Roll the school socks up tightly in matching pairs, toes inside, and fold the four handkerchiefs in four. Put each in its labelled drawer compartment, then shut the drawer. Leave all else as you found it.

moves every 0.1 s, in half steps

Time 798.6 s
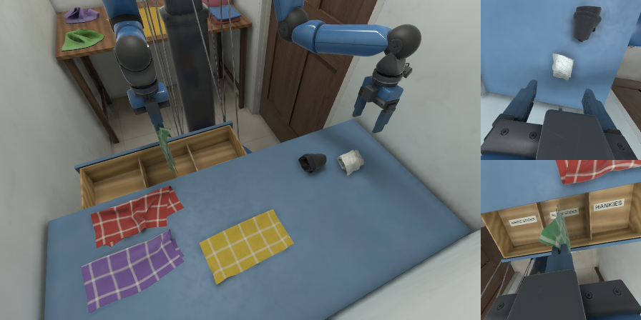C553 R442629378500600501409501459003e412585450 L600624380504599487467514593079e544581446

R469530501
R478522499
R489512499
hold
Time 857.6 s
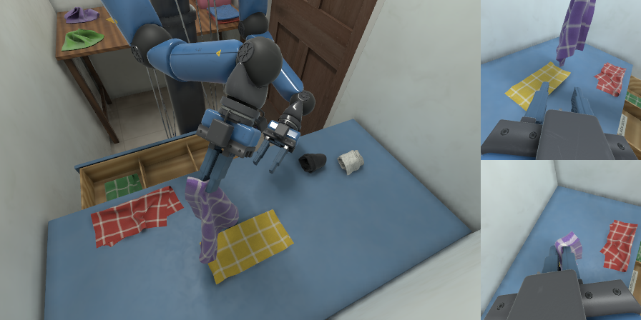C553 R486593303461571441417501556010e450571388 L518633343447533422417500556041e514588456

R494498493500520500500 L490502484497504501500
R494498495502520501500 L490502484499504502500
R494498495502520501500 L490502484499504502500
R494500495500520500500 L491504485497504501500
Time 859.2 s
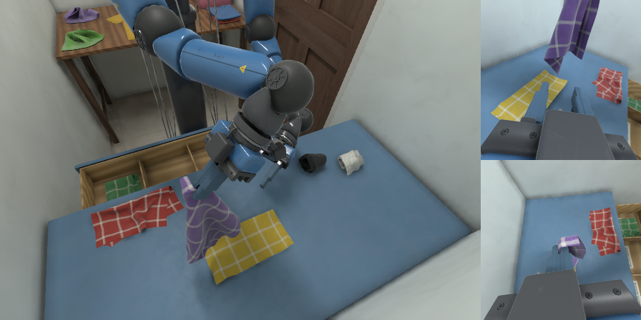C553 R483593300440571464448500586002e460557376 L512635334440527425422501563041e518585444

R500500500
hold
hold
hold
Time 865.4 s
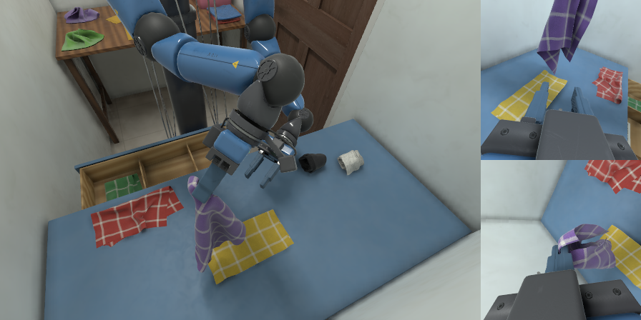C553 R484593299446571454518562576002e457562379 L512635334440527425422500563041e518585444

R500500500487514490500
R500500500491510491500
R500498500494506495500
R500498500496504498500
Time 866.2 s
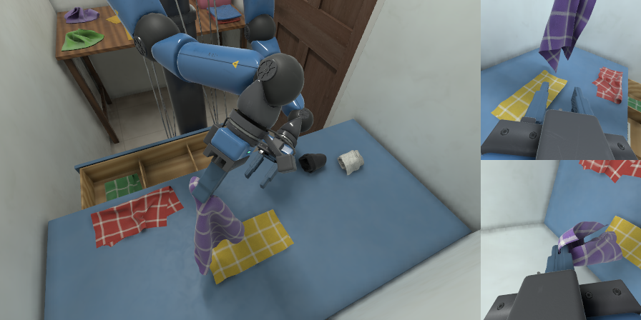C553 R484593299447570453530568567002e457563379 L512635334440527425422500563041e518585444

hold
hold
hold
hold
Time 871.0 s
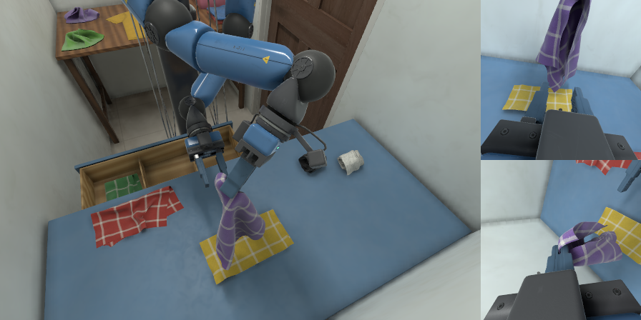C553 R496593301447571454531567568002e465555378 L488627328535525410407500464041e500586449

R500500500
hold
hold
L502498495498498499497
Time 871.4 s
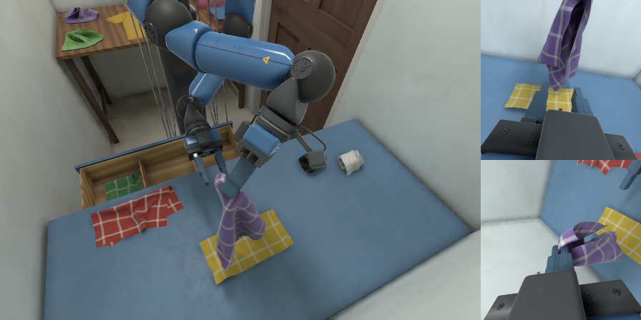C553 R496593301447571454530567568002e465555378 L488627329537525410407500462041e500586449

L506496487496496498496
L509496480496496498500
L512498475495494498500
L514498469495492498497
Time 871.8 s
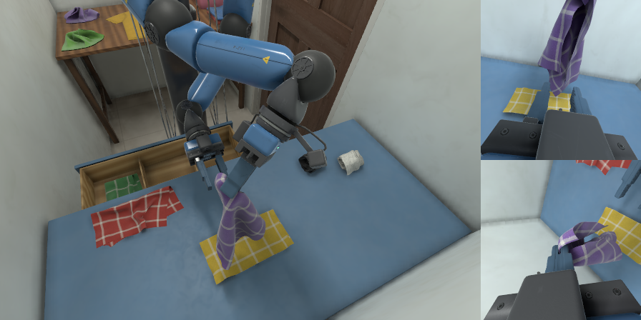C553 R496593301447571454531567568002e465555378 L490626324540521411409500459037e498585444

L518496466495492498494
L518496464493492497500
L518498466493492497500
L518498466495494498500
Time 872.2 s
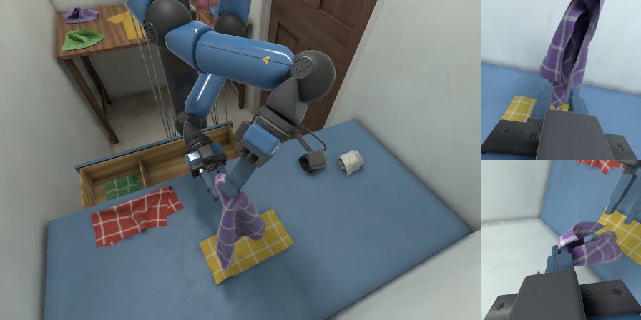C553 R496593301447571454531567568002e465555378 L494626317546515413412500453031e495581434

L518498466496496498500
L518502466
L519504469500498500497
L518504471
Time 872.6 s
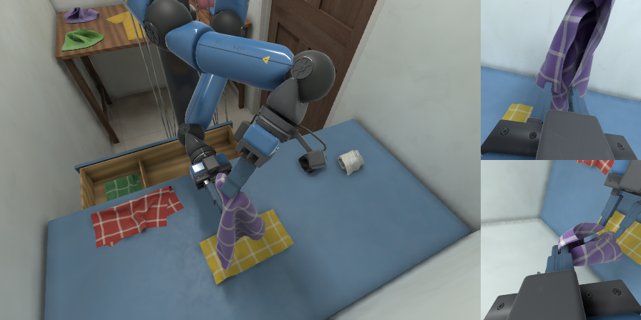C553 R496593301447571454531567568002e465555378 L498626309548513413413500451031e493577424

L516504474
L514504480502500501496
L508504486
L503502493
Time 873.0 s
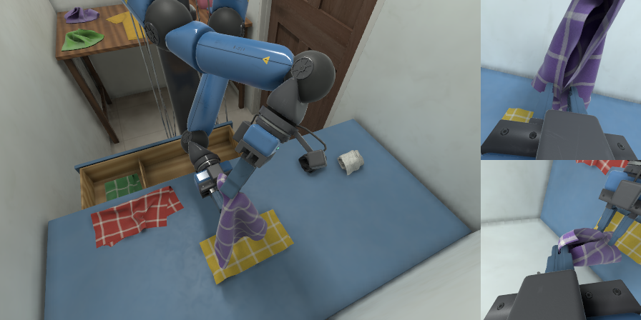C553 R496593301447571454530567568002e465555378 L501627304548514414413500451027e493572417

hold
hold
hold
hold
hold
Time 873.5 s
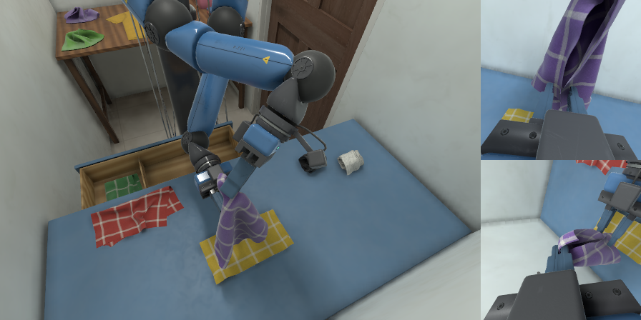C553 R496593301447571454531567568002e465555378 L501627304548514414413500451027e492572416

hold
hold
hold
hold
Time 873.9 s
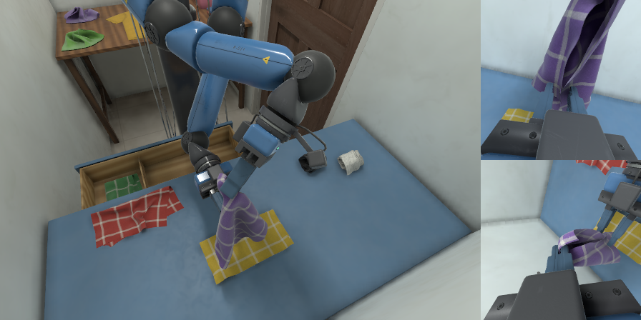C553 R496593301447571454531567568002e465555378 L501627304548514414413500451027e492572416

hold
hold
L498498505
L492496512500500500503
L488496521
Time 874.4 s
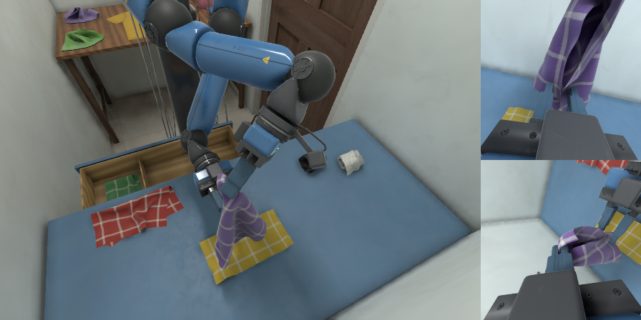C553 R496593301447571454531567568002e465555378 L500627306548514414413500451027e493573418

L486496526
L482496529
L481494531
L482494534
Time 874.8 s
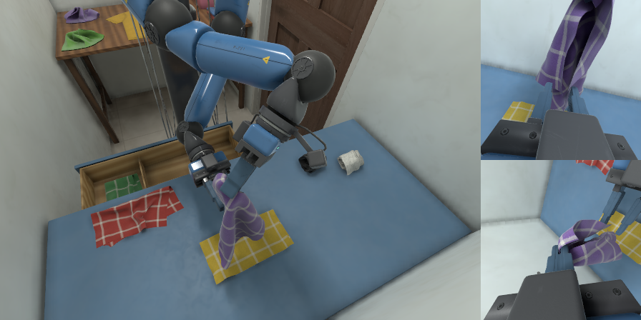C553 R496593301447571454531567568002e465555378 L496626312548514414413500451030e493578427

L482494534498500499504
L482494529
L484494526
L488496521
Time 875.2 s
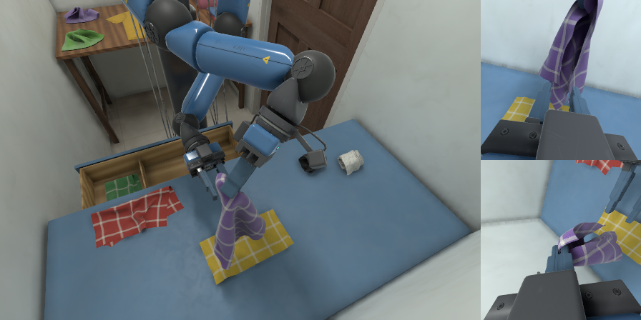C553 R496593301447571454531567568002e465555378 L493625319548513414413500451034e494581434

L492498514
L497498507
hold
hold
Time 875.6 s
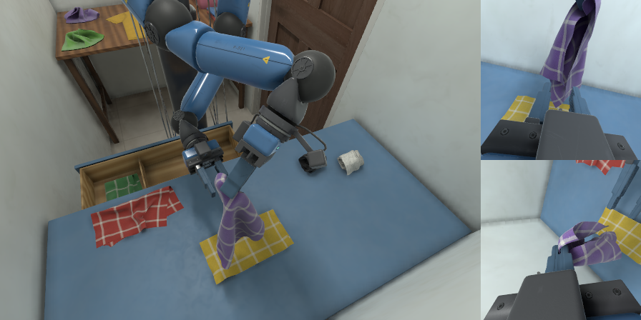C553 R496593301447571454531567568002e465555378 L492625320548513414413500451034e494582436

hold
hold
hold
hold
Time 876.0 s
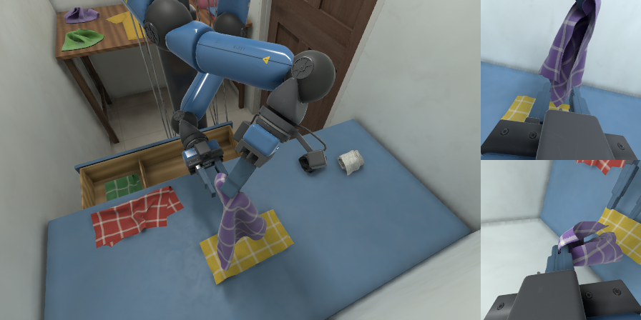C553 R496593301447571454531567568002e465555378 L492625320548513414413500451034e494582436

hold
hold
hold
hold
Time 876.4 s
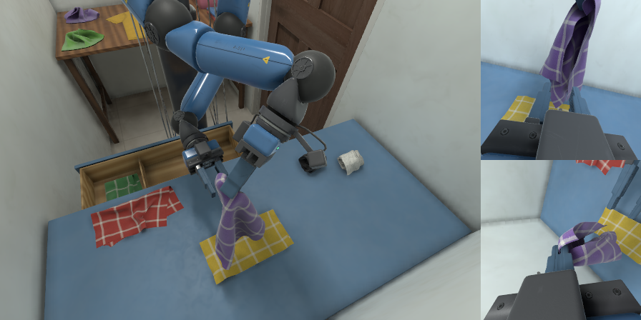C553 R496593301447571454531567568002e465555378 L492625320548513414413500451034e494582436

hold
hold
L503500497
L505502494
L509502489500498500500
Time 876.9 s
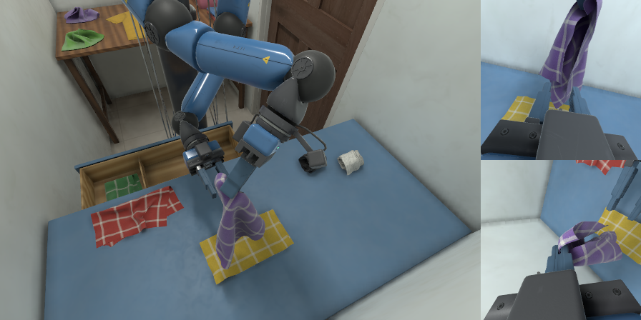C553 R496593301447571454531567568002e465555378 L492625319548513414413500451034e494582435

L515502487502498501497
L516504485502498501500
L516504483500498500500
L516502483500498500500
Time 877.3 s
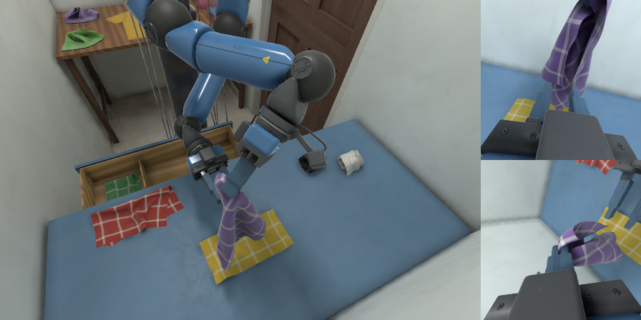C553 R496593301447571454531567568002e465555378 L496626316550514414414500450031e494580431

L513502486501498498500
L509502489
L508502493502498501500
L504500495
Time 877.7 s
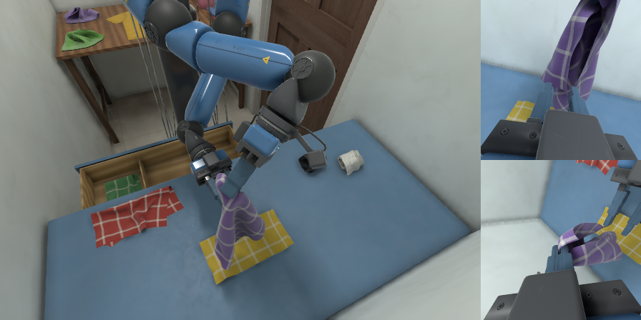C553 R496593301447571454531567568002e465555378 L498626313551514415414501449031e494579428

hold
hold
hold
hold
hold
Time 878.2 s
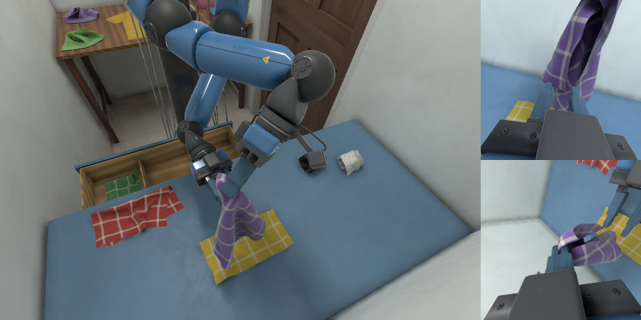C553 R496593301447571454530567568002e465555378 L498626313551514415414501448031e494578427

hold
hold
L503500497
L506500492
L508500486
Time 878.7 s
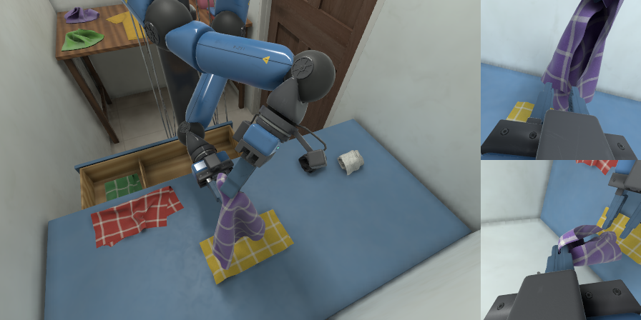C553 R496593301447571454531567568002e465555378 L499626312551514415414501448031e494578426

L509502484
L511502481
L512502479497500501500
L512504479
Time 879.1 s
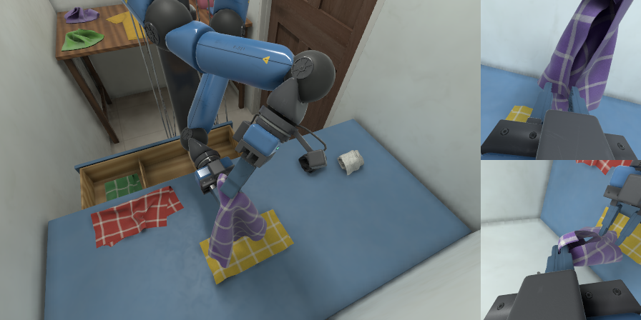C553 R496593301447571454531567568002e465555378 L502627307551513415415500448031e493575421

L511504481
L508500486
L506500492
hold
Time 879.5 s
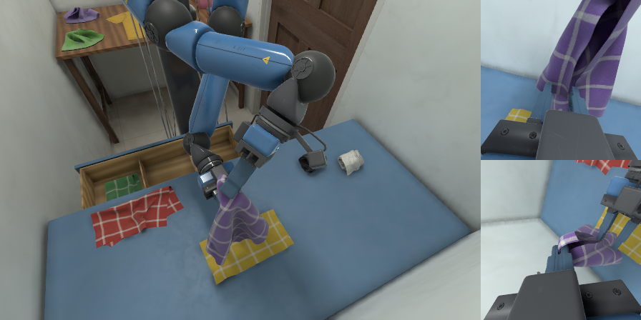C553 R496593301447571454531567568002e465555378 L504628304551514415414500448031e493571415

L501498498
hold
hold
L499500502500500500497
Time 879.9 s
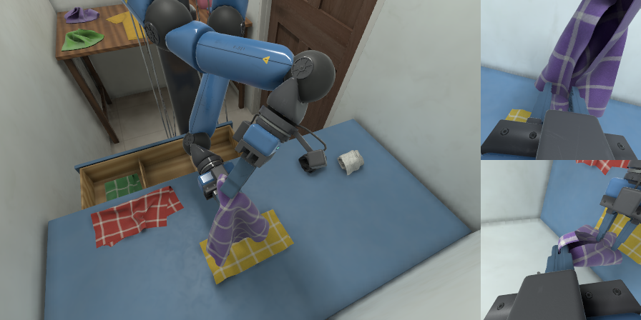C553 R496593301447571454530567568002e465555378 L504627304551514415414500448031e493571414

hold
L500500500500500500490
L500500500500500500490
L500500500500500500479
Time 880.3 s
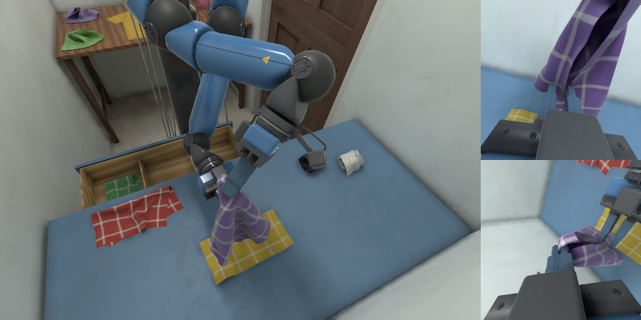C553 R496593301447571454531567568002e465555378 L504628304551514415414500448011e493571414

hold
hold
hold
hold
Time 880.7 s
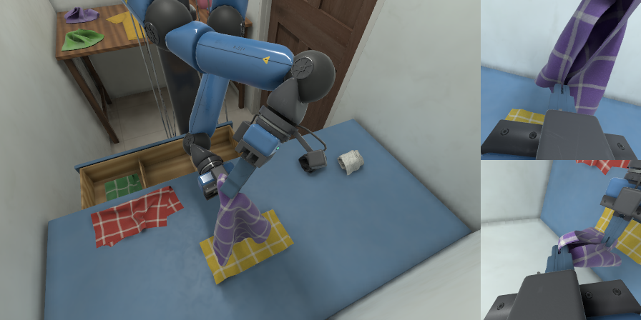C553 R496593301447571454531567568002e465555378 L504628304551514415414500448002e493570414

hold
hold
hold
hold
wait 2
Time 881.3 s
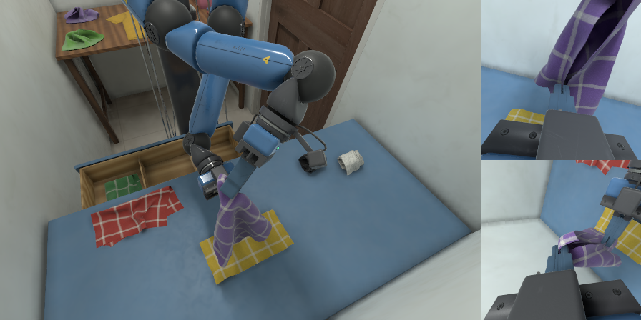C553 R496593301447571454531567568002e465555378 L504628304551514415414500448002e493571414

hold
hold
hold
L502498501499504502500
L503496503498510504500
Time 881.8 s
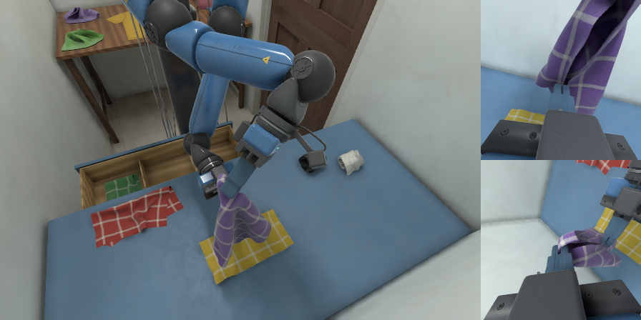C553 R496593301447571454531567568002e465555378 L504628304550514415414499449002e493572416

L505496504496516505500
L508494506495520506500
L510492507497524507500
L512492508500526504500
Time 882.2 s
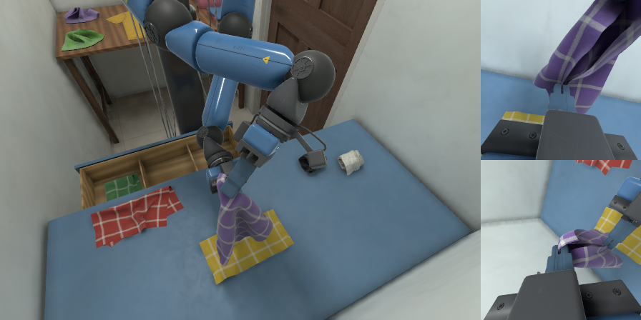C553 R496593301447571454531567568002e465555378 L505627305537514408408494462002e500579427

L511492509504528502500
L509492509504530502500
L512492508504528500500
L512492508507528499500
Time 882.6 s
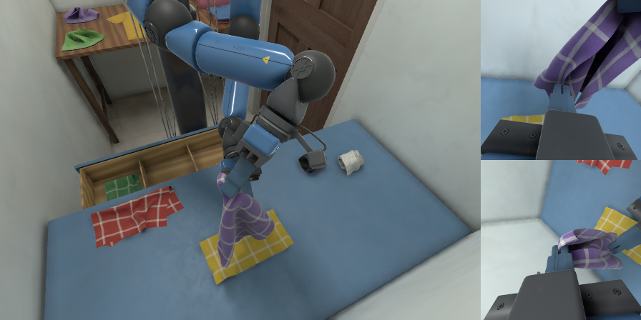C553 R496593301447571454531567568002e465555378 L508625307516518403402494482002e506584437

L509492509508528497500
L509492509506528496500
L512492508509528495500
L512490508509528495500
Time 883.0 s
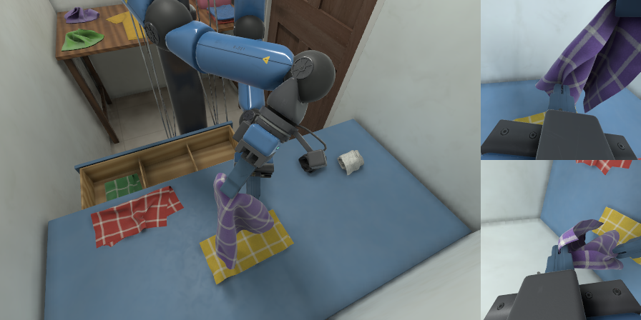C553 R496593301447571454531567568002e465555378 L510624308498522403400497501002e510585441

L512492508509526495500
L510492507509526495500
L510492507509528495500
L510494507509528495500
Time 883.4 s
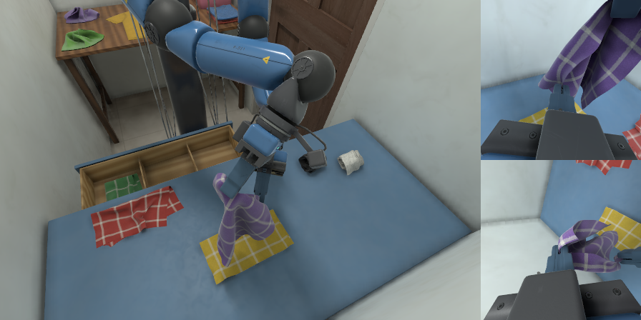C553 R496593301447571454531567568002e465555378 L513622310477531408403500524002e513585441

L510492507509526495500
L510494507509526495500
L508494506508524497500
L506494505508522497500
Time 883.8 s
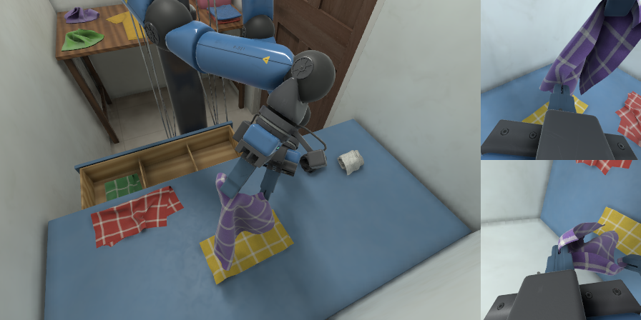C553 R496593301447571454531567568002e465555378 L515621312461537416409501542002e517583437

L505496504508518497500
L505498502505512498500
L502498501
L500498500500502500500
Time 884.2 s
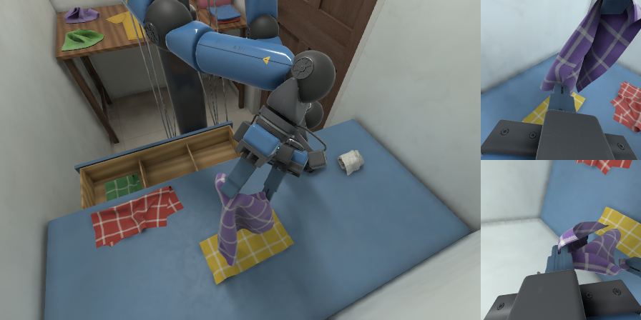C553 R496593301447571454530567568002e465555378 L516620312454541421414501551002e519582433

hold
hold
hold
hold
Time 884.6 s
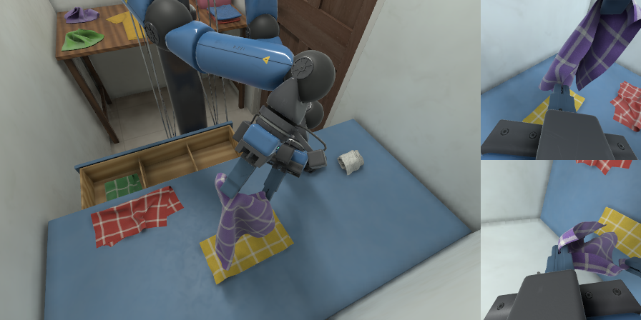C553 R496593301447571454531567568002e465555378 L516620312454541421414501551002e519582433

hold
hold
hold
hold
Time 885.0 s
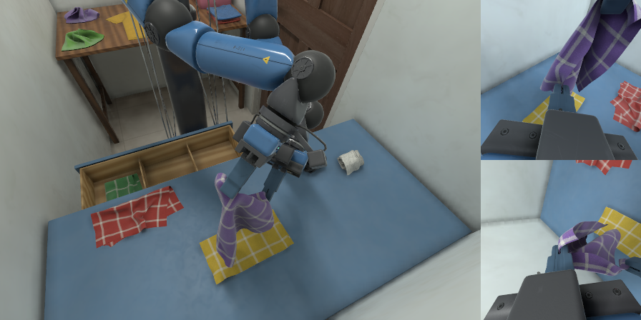C553 R496593301447571454531567568002e465555378 L516620312454541421414501551002e519582433

hold
R500500500500498500500 L499500502500502496500
R500500500499496497500 L502500501498504490500
R500498500501494494500 L502500501494506484500
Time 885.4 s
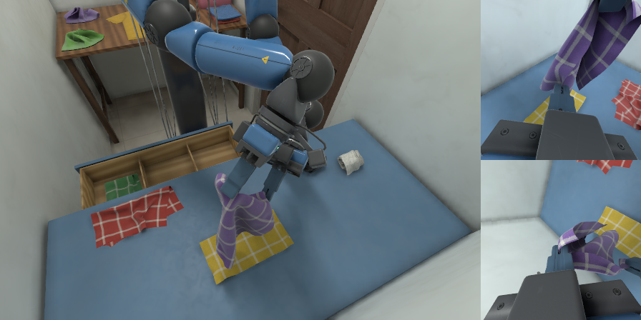C553 R496593301448571453530567568002e464556379 L516620312454542422415504552002e519582433

R500498500501492494500 L502498501492508479500
R502500501501492492500 L501498503491510476500
R502500501501490492500 L503498503492512474500
R500498500501490492500 L503500503493512473500
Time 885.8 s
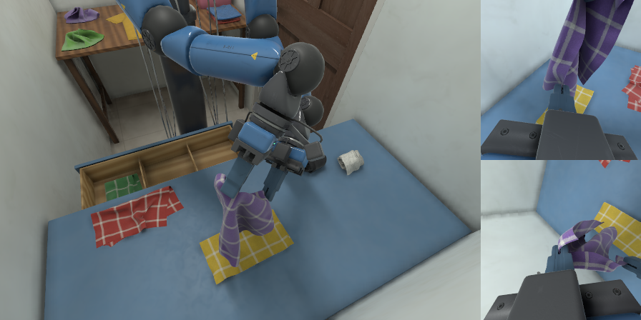C553 R497593301456575450529565571002e461560380 L517620313456545422421522557002e519582434

R499500502501490492500 L504498502491512472500
R497500501501490492500 L502498501491510472500
R497502501501490492500 L502498501491510472500
R498500499501492492500 L503496503490512474500
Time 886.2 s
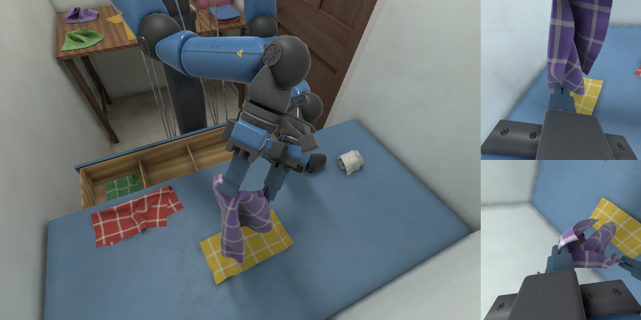C553 R496593301465578448528562574002e457564382 L518620313460549422433543561002e518582434

R497498501501492492500 L503496503490512474500
R497498501501490492500 L503496503491510472500
R497500501501490492500 L503494503491510472500
R496500500501490492500 L503494503492512474500
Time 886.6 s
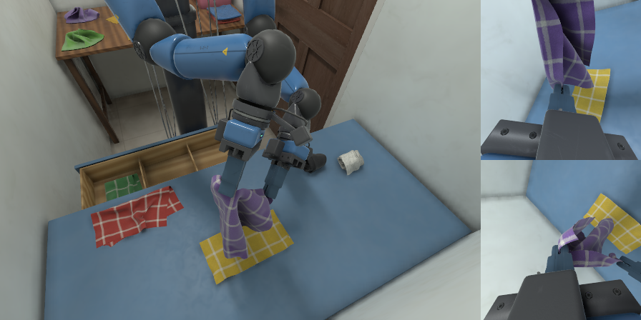C553 R496593301472580447526559576002e454567383 L518619314463551422447558563002e517583436

R496500500502490490500 L503494503492512474500
R496500500501490492500 L504494502491510472500
R496500500501490492500 L504494502491510472500
R497500501501490492500 L503492503491510472500
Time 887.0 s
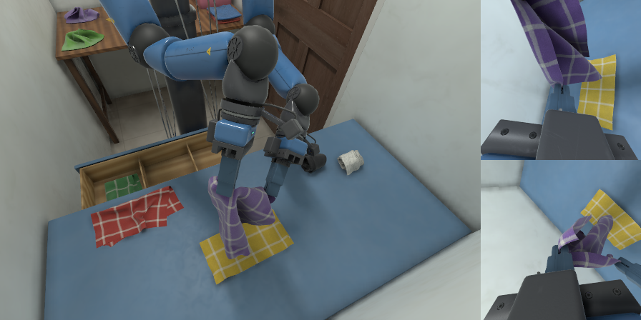C553 R495593301483583446524556579002e450570385 L519618314468553422469572562002e517583437

R496498500501490492500 L503494503491512472500
R493500501501490492500 L501492503490512474500
R496500500501492492500 L501492503490510474500
R496500500501492492500 L503492503491510472500
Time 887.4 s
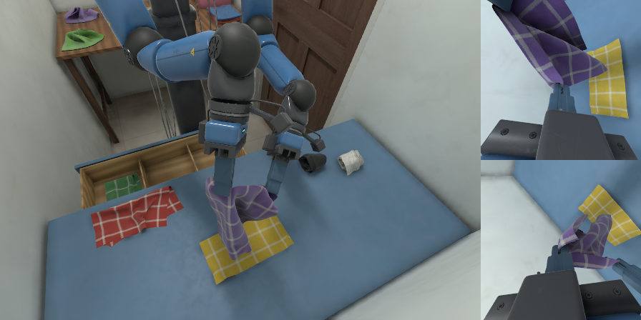C553 R494593301491584446521554581002e446573386 L520616315471553420488580558002e516584439

R494498499501490492500 L503490503493512473500
R494498499502490490500 L503490503493512473500
R493500501502490490500 L504490506494508475500
R493500501501486487500 L506490507503494484500
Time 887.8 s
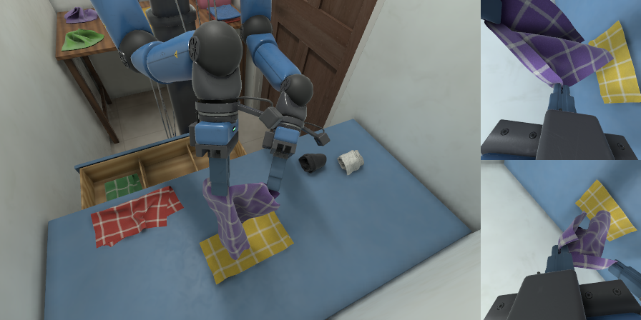C553 R493594302503585448518551584002e442575387 L520614315477554419512584552002e515585441

R494500499501480483500 L506484507511482494500
R491502500504478482500 L505476509516476499500
R491504500504478482500 L505470509518474499500
R491506500504480482500 L506464507518474499500
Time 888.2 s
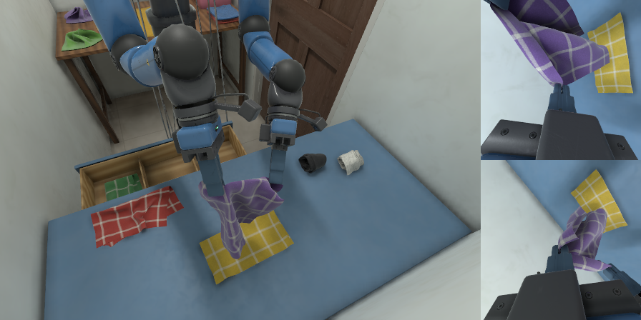C553 R492594302522585451511547587002e435578388 L522609317492563423504578563002e513585440

R491508500505480480500 L506462507518474499500
R490510502505478480500 L506462507518474499500
R489508504502478481500 L504462506516474499500
R489510504502480481500 L502466505517474497500
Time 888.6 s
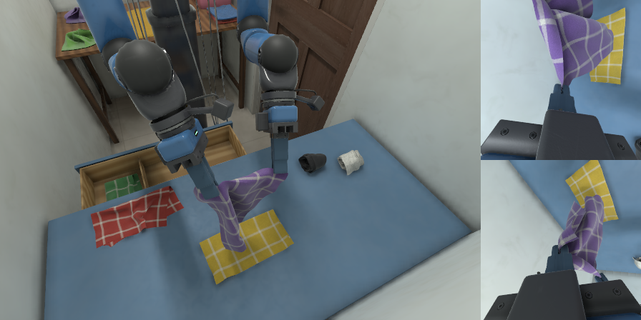C553 R489596302542581459503544590002e429580390 L523601319507572431491569572002e512583435

R490512502503480484500 L500468504519474493500
R488518501503482484500 L497470503517476492500
R489520504503482484500 L493472501517476492500
R491522505502482486500 L489474499517476492500
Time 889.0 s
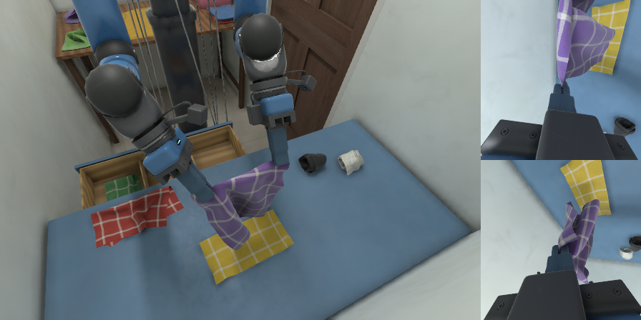C553 R487600303557575468496542591002e424582391 L522594319524579444480560577002e509579426

R491522505503486488500 L487476499514480493500
R492518503502490490500 L489482499511486494500
R495512502501492492500 L493488501508490497500
L496494500503494499500
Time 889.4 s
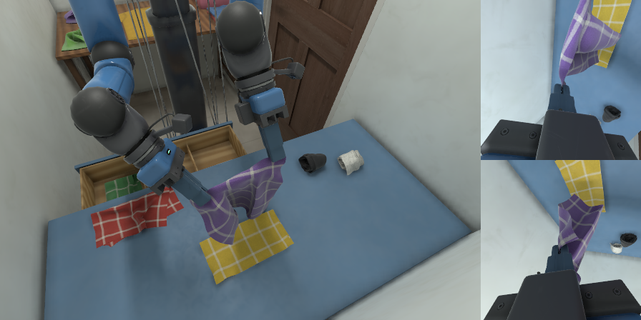C553 R486604303566571474491541591002e421582391 L520590319533583454473555579002e506575419

hold
L502498501
hold
hold
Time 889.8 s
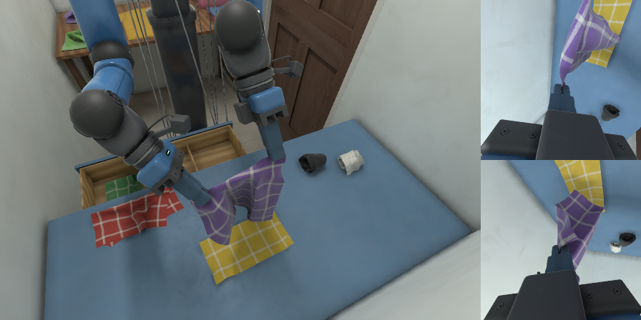C553 R486604303566571475491541591002e421582391 L520590319534582455473555579002e505575418

hold
hold
hold
hold
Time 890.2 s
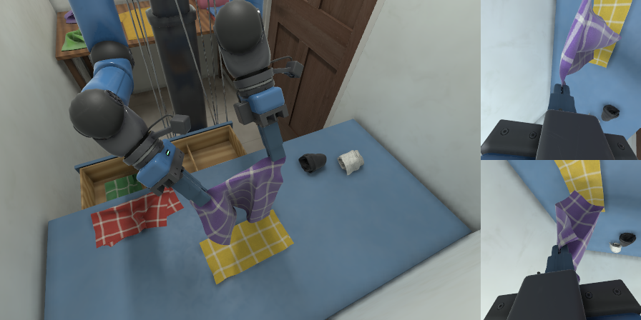C553 R486604303566571474491541591002e421582391 L520590319534582455473555579002e505575418

hold
hold
hold
hold
